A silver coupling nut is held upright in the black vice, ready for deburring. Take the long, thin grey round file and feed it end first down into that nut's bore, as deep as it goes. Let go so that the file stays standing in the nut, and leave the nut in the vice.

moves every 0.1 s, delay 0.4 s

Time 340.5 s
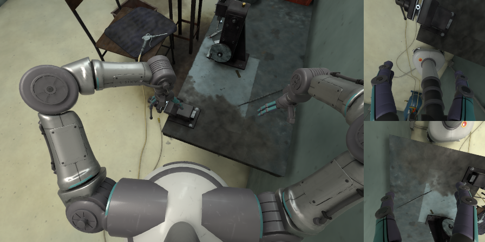C567 R576635314500600500400500509083t500450596i508549597m492549597e574561268 L490637322500600500600500491083t500550596i508451597m492451597e443576298

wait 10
R500501503500502500500t500504500i500496500m500496500 L498500499
R501503507501505500500t500507500i500493500m500493500 L496500498
R501505512502509501500t500510497i500490497m500490497 L492500497
R502507517503512501500t500510493i500490493m500490493 L489499496
R502509522504515501500t500509492i500490491m500490491 L487499495
R502511526504517501500t500508491i500490491m500490491 L485500495
R502511527504518501500t500509493i500491493m500491493 L484500494
R502511527505519500500t500510496i500490496m500490496 L484500494
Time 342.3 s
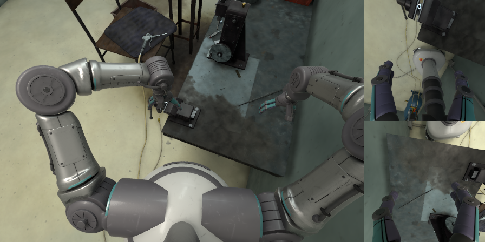C567 R576636317499600501401499516072t500457596i508541597m492541597e574563270 L488637321500600500600500491083t500550596i508451597m492451597e441576297

R502511526505519500500t500509498i500490498m500490498 L484500494
R502511526504518500500t500509500i500495500m500495500 L483500494
R502511526504518499500i500495500m500495500 L483499494
R502511526505518499500t500502500 L484499494
R503511526505518499500 L484500494
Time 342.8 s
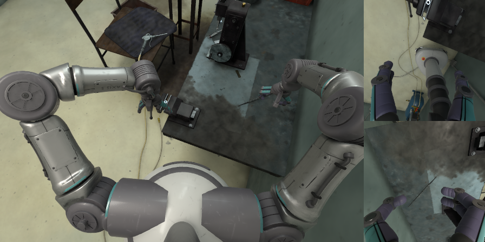C567 R578642331500600509411496546041t500472585i508525585m492525585e571569281 L480637318500600500600500491083t500550596i508451597m492451597e433576294

R503512527504518499500t500501500 L484500494
R502512527504518498500t500500499i500498499m500498499 L484500494
R502511526504518498500t500504498i500495498m500495498 L484500494
R502509524504517498500t500502500i500500501m500500501 L486499495
R502508520503514498500i500501501m500501501 L488499496
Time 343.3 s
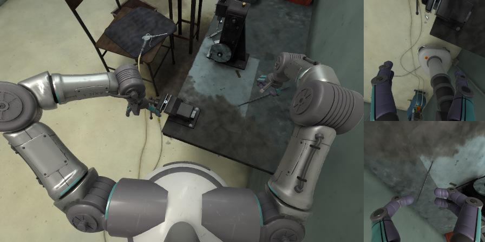C567 R579648346505598517432491573026t500480584i508517585m492517585e566579291 L471637315500600500600500491083t500550596i508451597m492451597e425577289

R502506514502510499500 L491500497
R501503509502506499500i500501500m500501500 L495500498
R500501505
R500500501500501500500
hold
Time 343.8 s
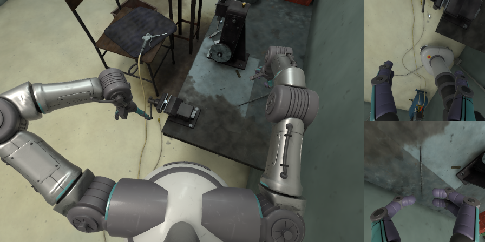C567 R580654359515597520458488590021t500483584i508516585m492516585e562595299 L463637312500600500600500491083t500550596i508451597m492451597e417580284

hold
R500500500 L500500499
R500503500e500504500 L500503499e500503499
R500509500e500509500 L500508500e500509499
R500515500e500515500 L500515500e500516500
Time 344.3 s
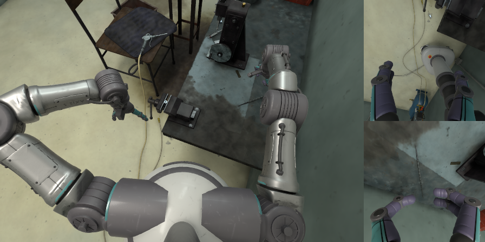C567 R580655362516597520463487592022t500483584i508516585m492516585e561600300 L462637312500600500600500491083t500550596i508451597m492451597e416580283

R500520500e500520500 L500520500e500520500
R500525500e500524500 L500525500e500523501
R500526500e500524500 L500526500e500523501
R500524500e500523500 L500524499e500522501
R500520499e500520500 L500520499e500520500
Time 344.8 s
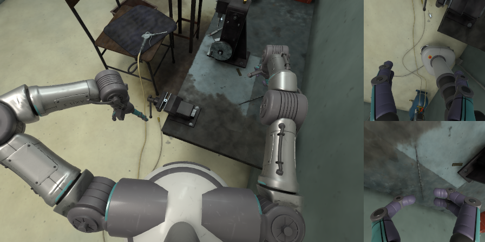C567 R580655359516597520463487592022t500483584i508517585m492517585e561599298 L461637309500600500600500492083t500550596i508451597m492451597e416579280

R500518499e500519500 L500519500e500520499
R500521500e500521500 L500521500e500522500
R500522500e500522500 L500522500e499522500
R500520500e500521500 L500520500e500521500
R500520500e500521500 L500520500e500521500
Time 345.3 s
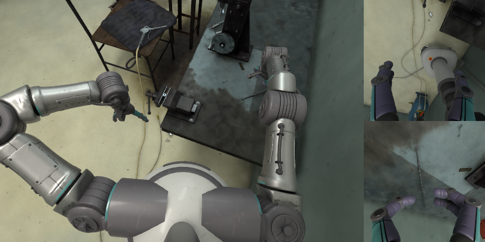C567 R577656361516597520463487592022t500483584i508517585m492517585e558600300 L458638310500600500600500492083t500550596i508451597m492451597e413579282

R500520500e500521500 L500521499e500521500
R500520500e500520500 L500520499e500520499
R500519500e500520500 L500519500e500520499
R500519500e500519500 L500519500e500521499
R500515500e500517499 L500515500e499520498
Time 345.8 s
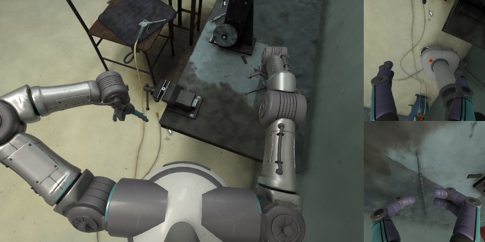C567 R578658363516597521461487591022t500483584i508517585m492517585e560601301 L461639309500600500600500494083t500550596i508451597m492451597e416580280

R501509500e500511500 L500509500e500513498
hold
R500500500
hold
hold
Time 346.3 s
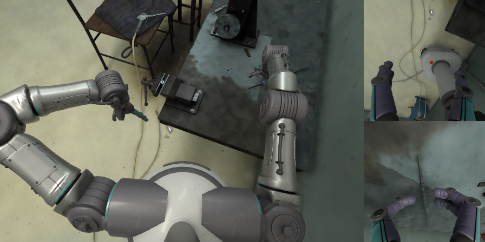C568 R576655359517597520464487593022t500483584i508517585m492517585e556599298 L457636310500600500600500490083t500550596i508451597m492451597e411579282

R500505500
R500511500
R500518500501500499500
R499523501
R499521501
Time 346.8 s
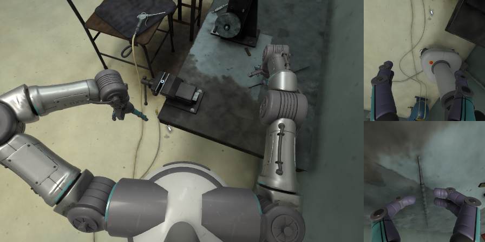C567 R574655359516597520463487592022t500483584i508517585m492517585e554600298 L455636309500600500600500492083t500550596i508451597m492451597e410580280

R500516500
R500510500
R500505500
R500502500
hold
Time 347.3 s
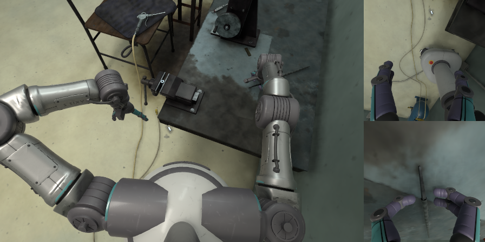C567 R573665360517596521463487592022t500483584i508517585m492517585e554607299 L455636309500600500600500492083t500550596i508451597m492451597e410580280

Rt500499501
hold
Rt500501501i500498500m500498500
Rt500504501i500495500m500495500
Ri500495500m500495500
Rt500503501i500495500m500495500
Rt500502501i500495500m500495500
Rt500502501i500495500m500495500
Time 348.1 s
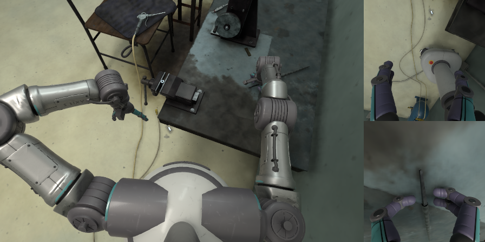C567 R573667360517596521463487592021t500484583i508516585m492516585e554610299 L455636309500600500600500492083t500550596i508451597m492451597e410580280

Rt500502501i500495500m500495500
Rt500503501i500495500m500495500
Rt500503501i500495500m500495500
Rt500504500i500495500m500495500
Rt500501499i500499499m500498499
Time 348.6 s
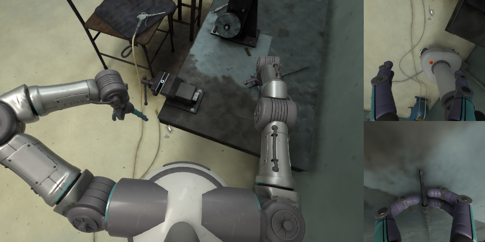C567 R573667360517596521463487592008t500489584i508508585m492508585e554610299 L455636309500600500600500492083t500550596i508451597m492451597e410580280

Rt500503497i500498498m500497497
hold
R500500499t500504498i500497499m500496498
R499500497
R495499493t500505498m500495498
R491499488i500496498
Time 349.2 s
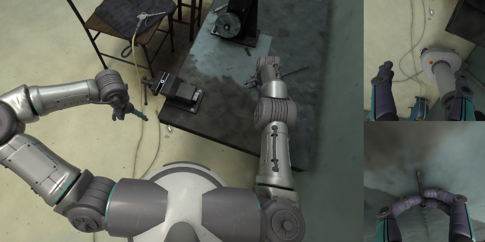C567 R573667360517596521463487592002t500491583i508504584m492505585e554610299 L455636309500600500600500492083t500550596i508451597m492451597e410580280

R487499482t500506497m500494497
R484499477t500507496i500496498
R482500474m500493496
R483500473
R483500474
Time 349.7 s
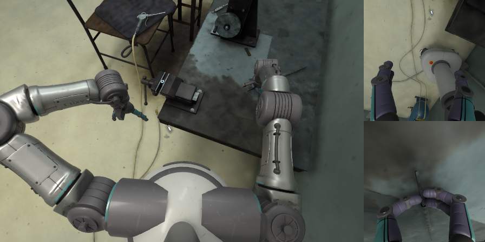C567 R571667356517596521463487592001t500491584i508503584m492505585e553602299 L455636309500600500600500492083t500550596i508451597m492451597e410580280

R482500474
R483500476
R485500479
R489500484
R494500489
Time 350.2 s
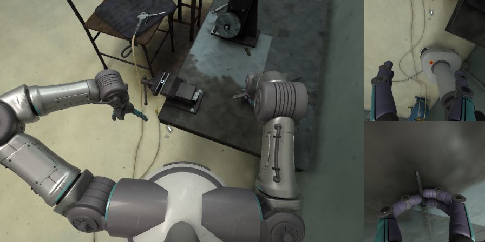C567 R561666342517596521463486592001t500492584i508503585m492505585e546587296 L455636309500600500600500492083t500550596i508451597m492451597e410580280

R497500495
hold
hold
hold
Rt500504498i500498499m500496499
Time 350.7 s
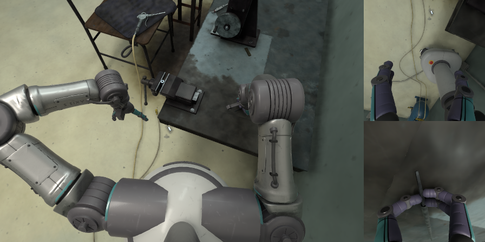C567 R555667334517596521463487592001t500492584i508503585m492505585e540581293 L455636309500600500600500492083t500550596i508451597m492451597e410580280

R500499500t500500501i500499500m500499500
Rt500499500i500501500m500501500
hold
Rt500499499i500501499m500502499
Rt500498500i500501500m500502500
Rt500495500i500505500m500506500
Rt500492501i500510500m500509500
Rt500493500i500511500m500510500
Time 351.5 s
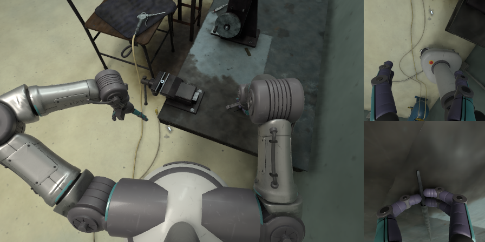C567 R555666334517596521463487592004t500490584i508505585m492506585e539580293 L455636309500600500600500492083t500550596i508451597m492451597e410580280

Rm500507500
Rt500496500i500504500
Rm500501500
Rt500498500
hold
hold
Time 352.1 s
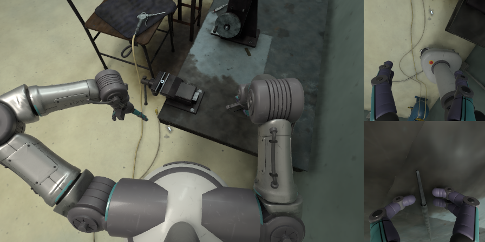C567 R555666334517596521463487592023t500482584i508516585m492516585e539580293 L455636309500600500600500492083t500550596i508451597m492451597e410580280

R500499500
R503499500
R507499502499500501500t500501500
R512499504497499503500t500502500
R519499507495499504500
R525499509494499504500
R527500511494498505500t500501500
R527500512493498505500
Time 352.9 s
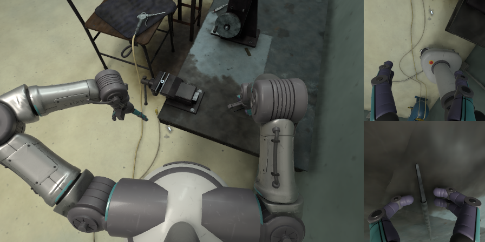C567 R557666334516597520463487592025t500481584i508517585m492517585e541580293 L455636309500600500600500492083t500550596i508451597m492451597e410580280

R527500512493499505500
R526501511494499505500
R524501510495498504500
R519501508496499503500
R512502506497500502500
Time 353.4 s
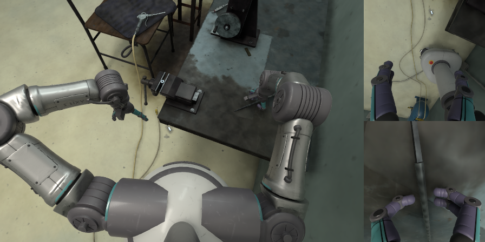C567 R570666340507599508461495592023t500482584i508517585m492517585e556587294 L455636309500600500600500492083t500550596i508451597m492451597e410580280

R507503503498500501500
R502502501
R500502500
hold
hold
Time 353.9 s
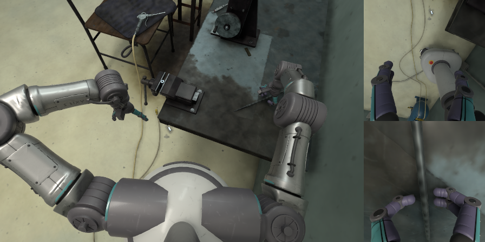C567 R580667344501600500460500592023t500483584i508517585m492517585e564601295 L455636309500600500600500492083t500550596i508451597m492451597e410580280

Rt500503500i500497500m500497500
Rt500504500i500495500m500495500
Rt500504500
Rt500503501i500496501m500496501
Rt500503501i500496501m500496501
Ri500496501m500496501
Rt500503500i500495500m500495500
Rt500503500i500495500m500495500
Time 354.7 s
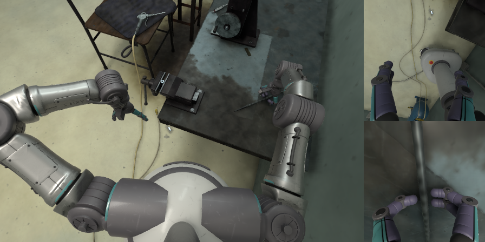C567 R581667344500600500460500592015t500486583i508513584m492513584e564603296 L455636309500600500600500492083t500550596i508451597m492451597e410580280

Rt500504500i500495500m500495500
Rt500502498i500498499m500498499
Rt500508494i500494496m500494496
Rt500513489i500490492m500490492
R500500500t500514489i500489492m500489492
R500499500i500488493m500488493
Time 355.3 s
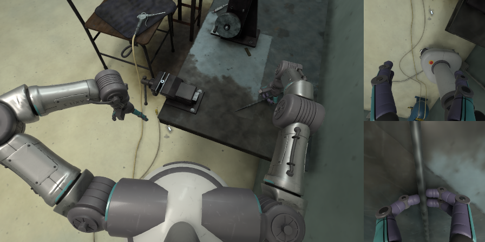C567 R581667344500600500460500592005t500490584i508506585m492506585e564603296 L455636309500600500600500492083t500550596i508451597m492451597e410580280

R500496500t500513491
R499491500
R499487500i500488492m500488492
R500485500
R500486500
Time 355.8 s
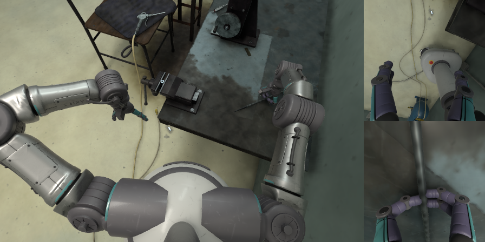C567 R581667344500600500460500592003t500492582i508506583m492506583e564603296 L455636309500600500600500492083t500550596i508451597m492451597e410580280

R500489500
R500493500
hold
hold
hold
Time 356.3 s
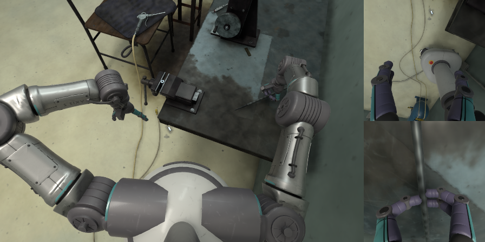C567 R581661344500600500460500592003t500492582i508506584m492506584e564598295 L455636309500600500600500492083t500550596i508451597m492451597e410580280

R500501499
R500504499
R500508500
R500511500t500512491i500487490m500488491
R500511500
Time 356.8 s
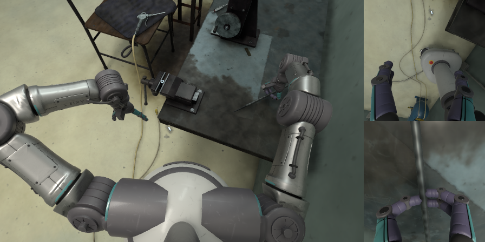C567 R581660344501600500460500592003t500492582i508506584m492506584e564597295 L455636309500600500600500492083t500550596i508451597m492451597e410580280

R500510500
R500507500
R500506500
R500504500
R500502500
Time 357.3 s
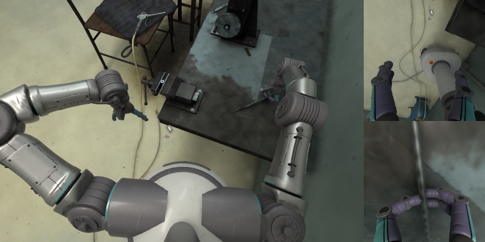C567 R581664344500600500460500592003t500492582i508506584m492506584e564600295 L455636309500600500600500492083t500550596i508451597m492451597e410580280

hold
hold
R500499500
R500498500
R500494500t500512492i500488492
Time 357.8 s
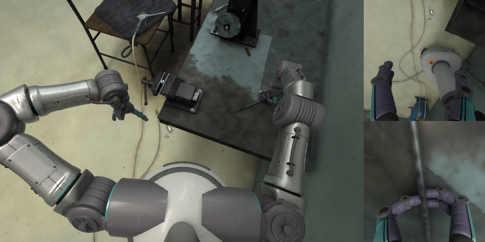C567 R581667344500600500460500592003t500492582i508505583m492506584e564603296 L455636309500600500600500492083t500550596i508451597m492451597e410580280

R500490499
R500486499
R500485500
R500487500
R500491500
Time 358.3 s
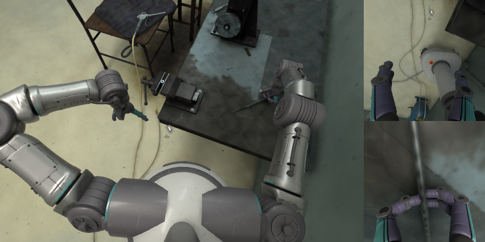C567 R581666344500600500460500592003t500492583i508506584m492506584e564602295 L455636309500600500600500492083t500550596i508451597m492451597e410580280

R500495500
hold
hold
R500502500
R500506500
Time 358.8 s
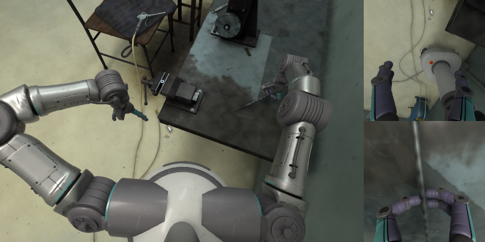C567 R581660344500600500460500592003t500491583i508506584m492506584e564597295 L455636309500600500600500492083t500550596i508451597m492451597e410580280

R500510500
R500512500
R500511500
R500508500
R500506499
R500503500
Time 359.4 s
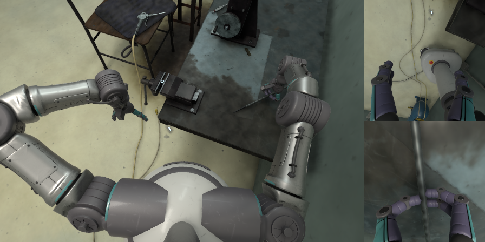C567 R581662344501600500460500592003t500491583i508506584m492506584e564599295 L455636309500600500600500492083t500550596i508451597m492451597e410580280

R500501500t500512493i500488491m500487490
hold
hold
Rt500513491m500488490
R500500500t500511493i500491494m500491493
